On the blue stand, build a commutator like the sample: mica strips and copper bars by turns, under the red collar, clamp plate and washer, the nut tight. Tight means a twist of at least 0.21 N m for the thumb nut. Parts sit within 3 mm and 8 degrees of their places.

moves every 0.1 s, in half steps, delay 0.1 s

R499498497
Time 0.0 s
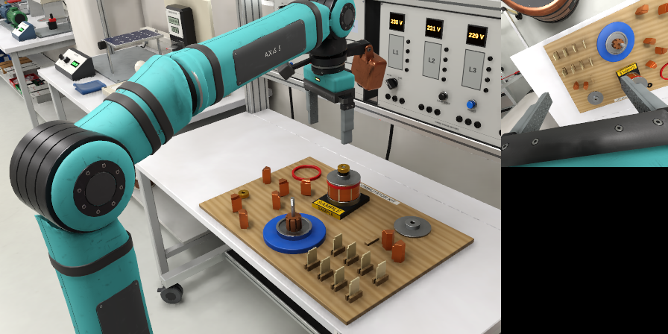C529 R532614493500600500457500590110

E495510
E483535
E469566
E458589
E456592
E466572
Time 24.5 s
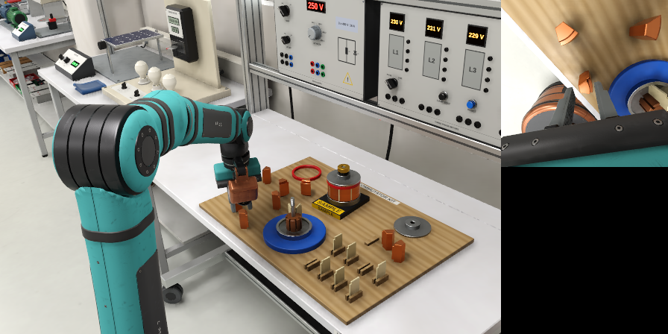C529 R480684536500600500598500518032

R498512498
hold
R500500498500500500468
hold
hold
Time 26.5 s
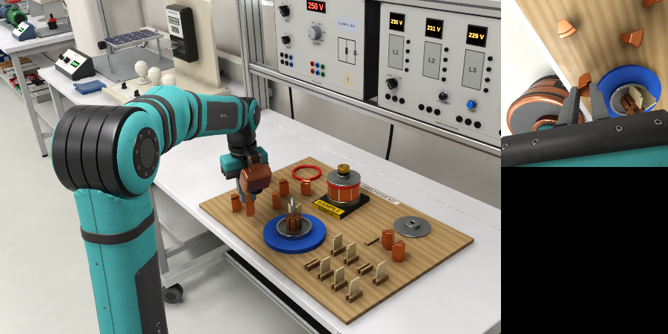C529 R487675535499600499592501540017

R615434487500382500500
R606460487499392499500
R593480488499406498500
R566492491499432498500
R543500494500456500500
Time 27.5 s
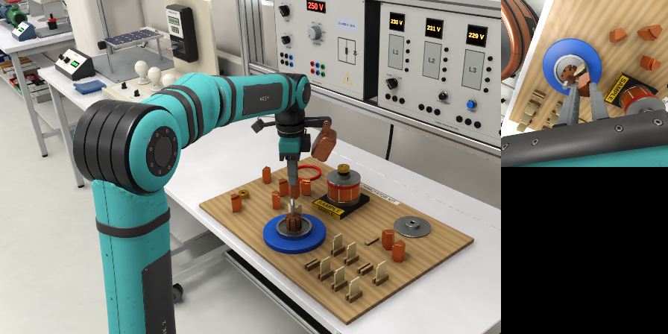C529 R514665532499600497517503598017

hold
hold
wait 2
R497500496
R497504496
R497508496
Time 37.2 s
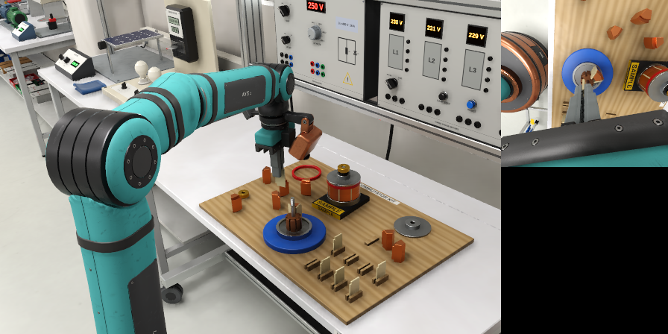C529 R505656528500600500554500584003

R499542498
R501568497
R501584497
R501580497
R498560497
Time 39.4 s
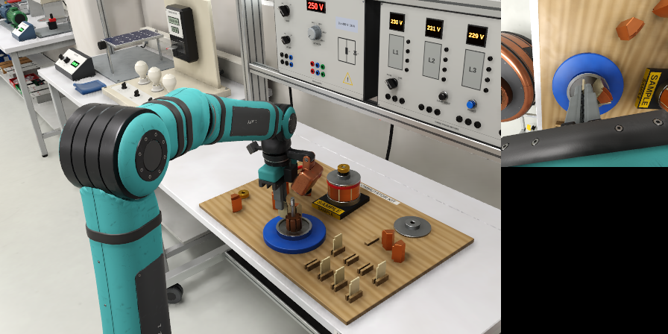C529 R506680528500600500554500584003

R501512497
R501512497
R499512498
R499512498
R499512498
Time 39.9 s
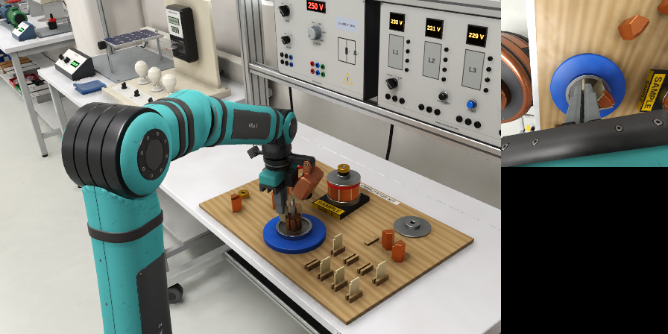C529 R506683528500600500554500584003

R501508497
R501504497
R499500498500500500510
R499498498500500500507
hold
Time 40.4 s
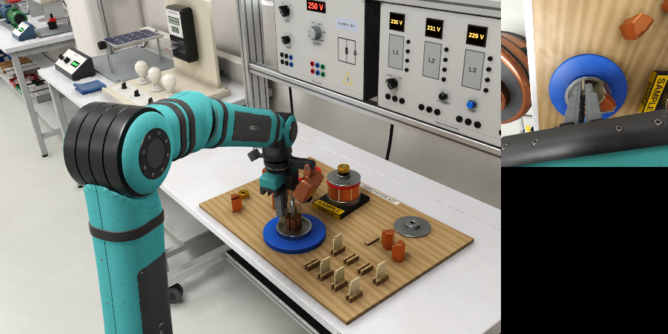C529 R506685528500600500554500584012

hold
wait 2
R499484498
R499468498
R499438498
R498416497
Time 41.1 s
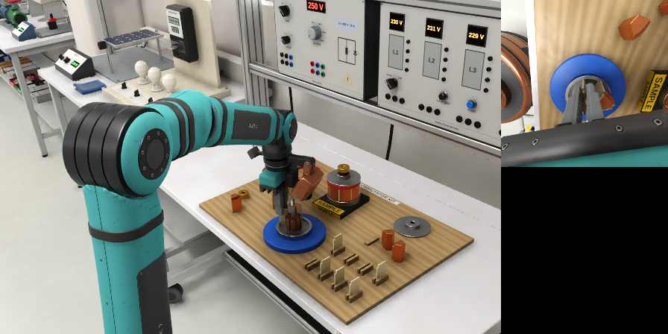C529 R506682528500600500554500584009

R501404497
R504406495500496500500
R517430486500488500500
R539454475500476500500
R570478457500460500500
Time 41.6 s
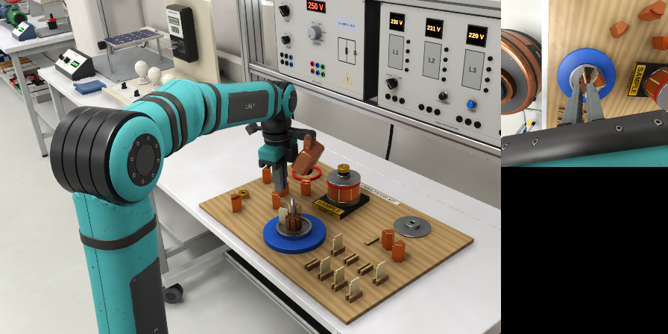C529 R507665527500600500551500586009

R598490442500444500500
R618496428500432500500
R629498423500426500523
R633498420499424498500
R637500420500422498500
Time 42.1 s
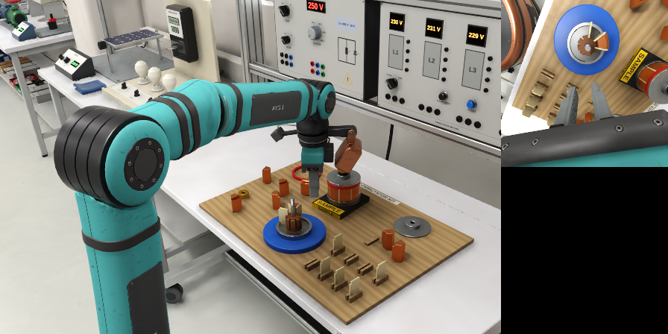C529 R529664515499600500511500599032

R637510418500422498500
R636524419500422498500
R633548421500422498500
R628568424501426498500
R607582434501438498500
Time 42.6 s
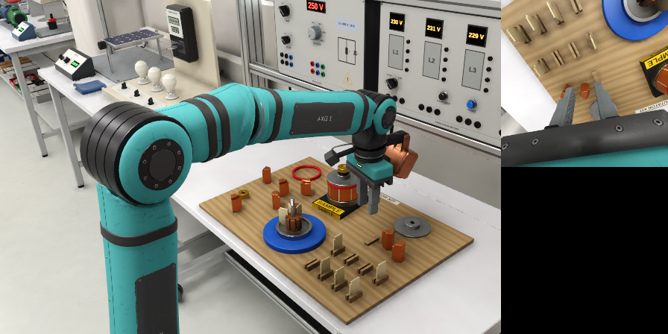C529 R557668499499600501457499590032

R583582447499452497500
R551566467499470497500
R526544482
R509522492498494499500
R500508497
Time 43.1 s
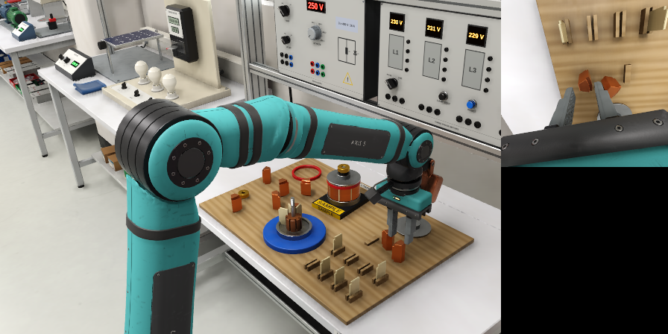C529 R571683490500600500434499575032

hold
hold
hold
R500508500501500499500
R500516500
R500518500
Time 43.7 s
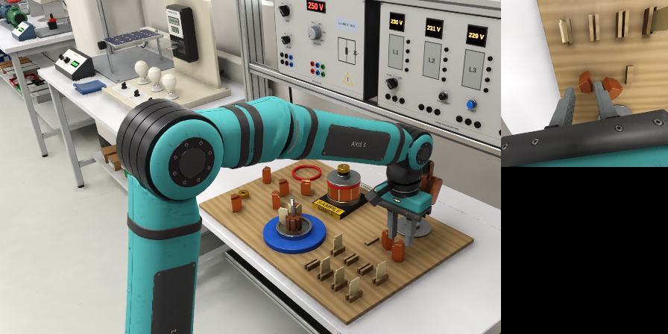C529 R571684490500600500433500575032

R500512500
hold
R499500499500500500468
hold
hold
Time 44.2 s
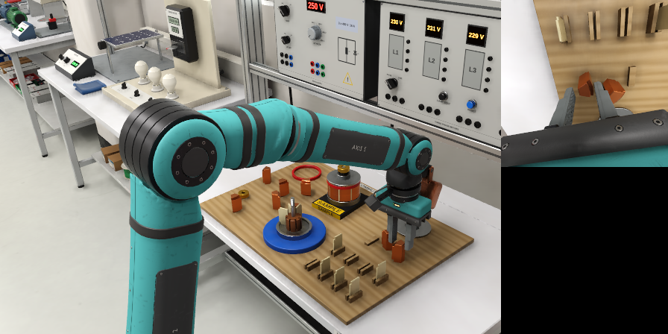C529 R571686491500600500433500575027

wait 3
R499496499
R496484499
R489468501
R467438510500502500500
R440414519
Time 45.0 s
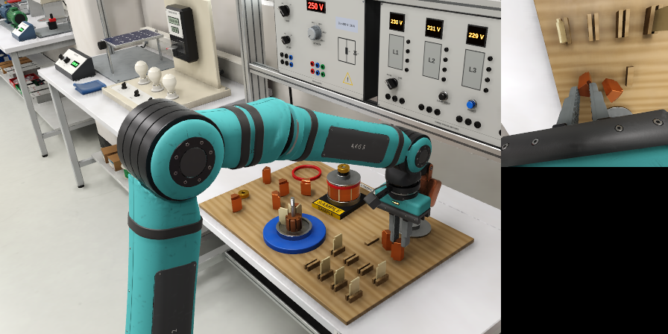C529 R570684491500600500433500575017

R407394535500504500500
R381388547500506500500
R365390560500508500500
R361398568500508500500
R362420575500508500500
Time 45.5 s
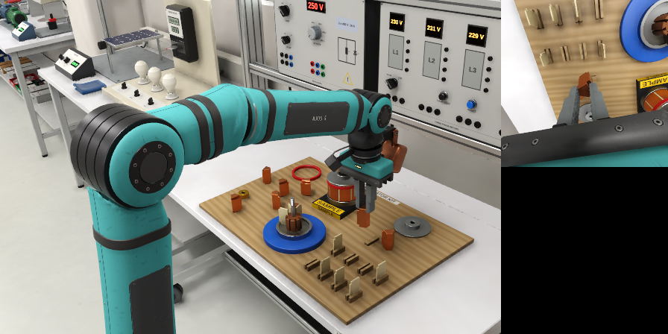C529 R549664499501600500436501577017

R365444581500506500500
R369470587500506500500
R373486594500506500500
R383494597500508500500
R394498593499508502500
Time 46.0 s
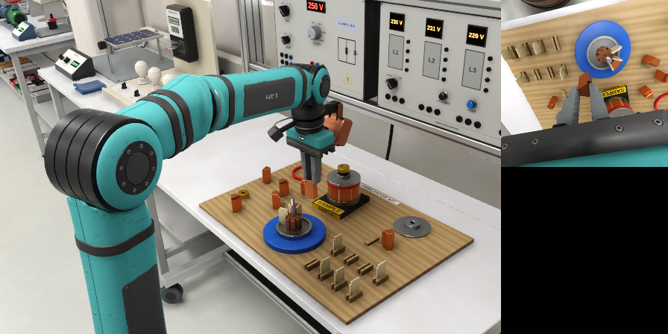C529 R522655517502600499440502580017

R416498577
R440498556500504500500
R465506532
R484516513
R495540504
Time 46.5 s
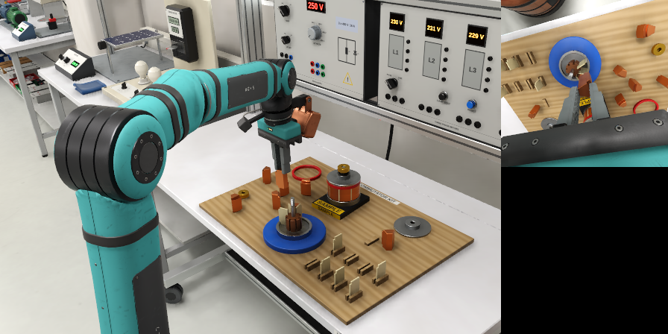C529 R508655530502600498443503582017

R498558499
R498560499
R499548497
R499526497
hold
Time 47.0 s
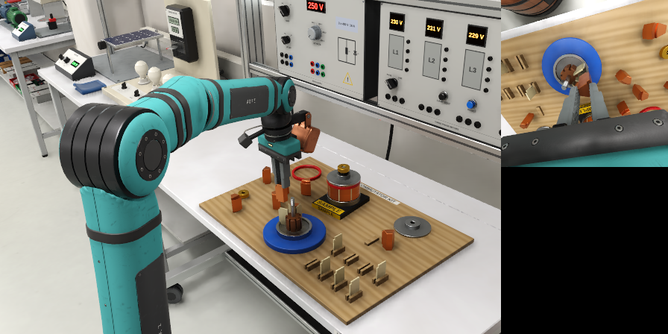C529 R508666531502600498443503582017

hold
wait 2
R498500499
R499504497
R499508497
R498510496
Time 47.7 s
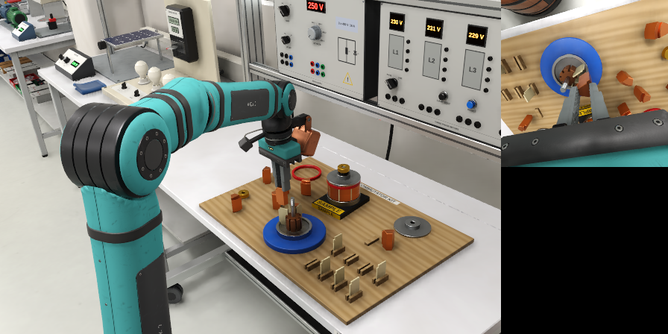C529 R508668531502600498443503582017

R498510496
R498510496
R501510496
R501512496
R501512496
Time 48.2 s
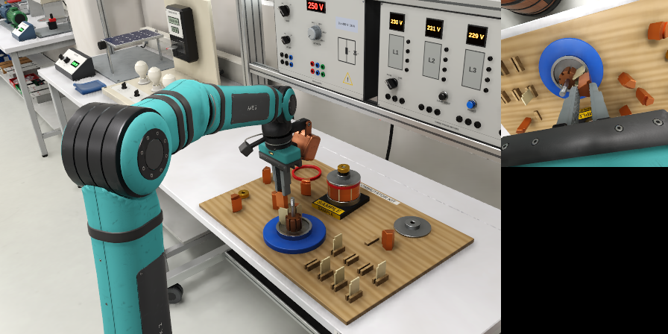C529 R508671530502600498443503582017

R501510496
R501510496
R501510496
R501510496
R501510496
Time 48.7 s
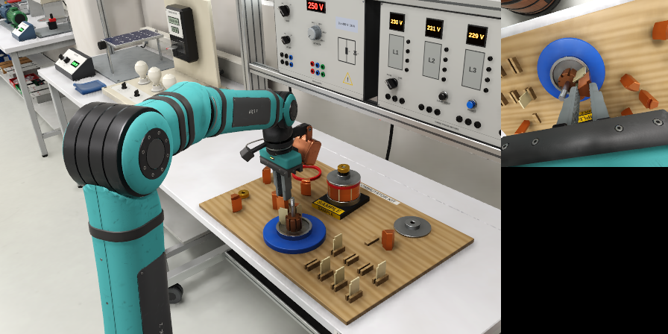C529 R508674530502600498443503582017

R501510496
R501512496
R501510496
R501510496
R501510496
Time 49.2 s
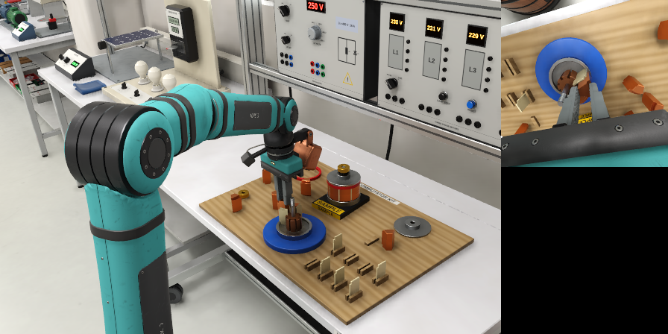C529 R508677530502600498443503582017

R501510496
R499508497
R499504497500500500508
hold
R499498497500500500510
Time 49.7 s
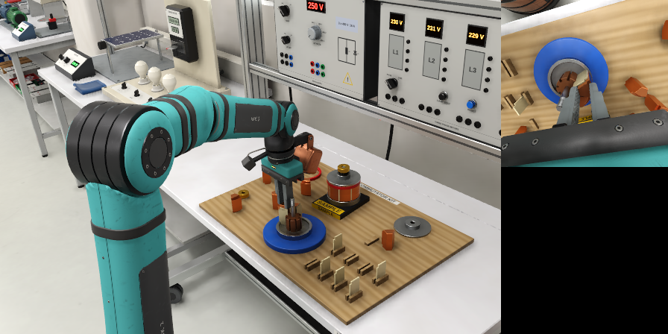C529 R508679529502600498443503582018

R499498497500500500503
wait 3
R498496499
hold
hold
R497482501
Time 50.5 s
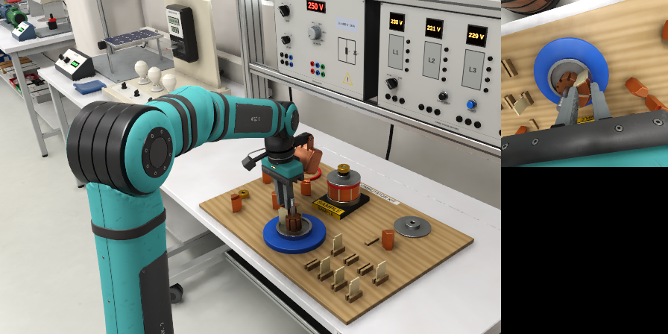C529 R508679529502600498443503582021

R496462502
R496434502
R497416501
R501422491
R506438480
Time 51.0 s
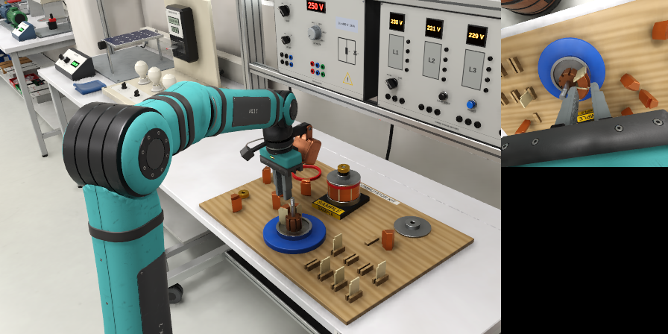C529 R508671530502600498443503582021

R519466452
R535482425502500501500
R559492397
R580498388503500502497
R600500394
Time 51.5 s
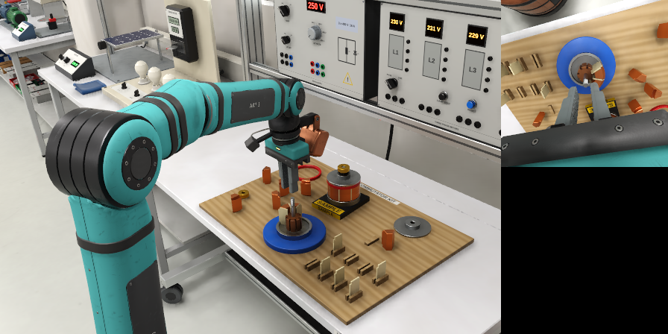C529 R513664520501600499443502582021

R608510407
R598530432500500500500
R579556453
R549580475500500500500
R525590488
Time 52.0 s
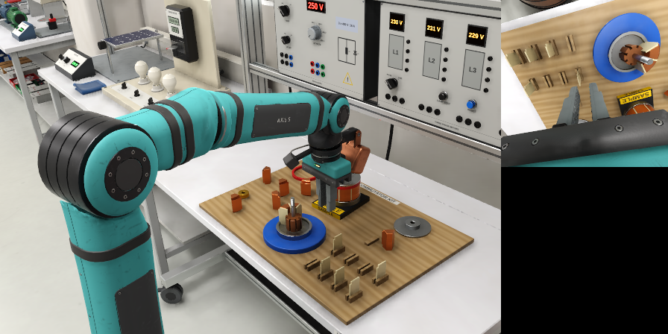C529 R533668502500600500443500582018

R508580496
R499560497
R499532497
hold
hold
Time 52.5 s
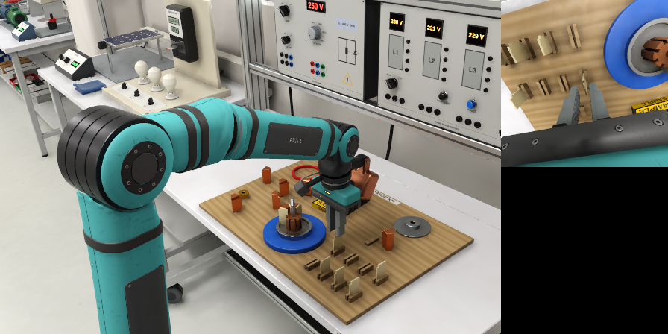C529 R536683501500600500443500582018

R498498499
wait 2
R498510499
R498524499
R500534500
R500536500
